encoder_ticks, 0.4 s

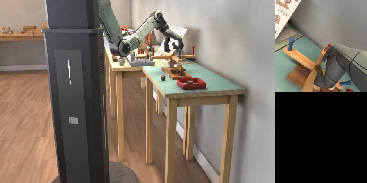R joints 30 22 102 -21 -92 29, 576 -354 933, 0 -2 -100, 41 -91 2, 21, tips 23 28 128, 23 84 130, 8 52 88, -13 48 79. Torso joints 650. Base. Camera -1243 -601 1216, 92 25 -29, 26 -97 -1
2389,2301,3205,1806,1005,2376,21,23,28,128,23,84,130,8,52,88,-13,48,79,650,0,0,2048

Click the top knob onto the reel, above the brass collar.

2392,2308,3207,1813,992,2372,21,23,28,130,23,85,133,8,53,89,-13,48,80,650,0,0,2048
